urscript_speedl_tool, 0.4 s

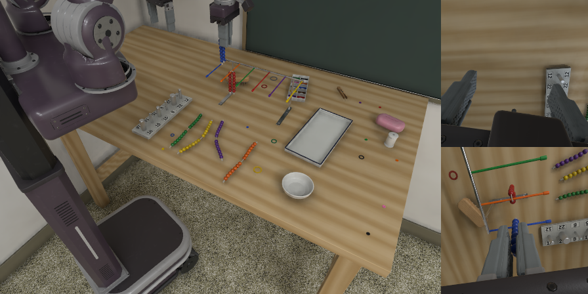R 4 445 936, 0 100 0, -52 0 -85, 12. L -222 446 1097, 0 100 0, 68 0 -73, 94. Base. Camera 1478, -2 70 71, 100 3 0

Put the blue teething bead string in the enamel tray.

speedl(in_tool([0.213, 0.006, -0.003, 0.10, 0.09, 0.00]), a=5) # right
rq_move(255) # right
speedl(in_tool([0.001, 0.001, 0.000, 0.00, 0.00, 0.00]), a=5) # left
rq_move(0) # left
set_base([0.000, 0.000, 0.000])
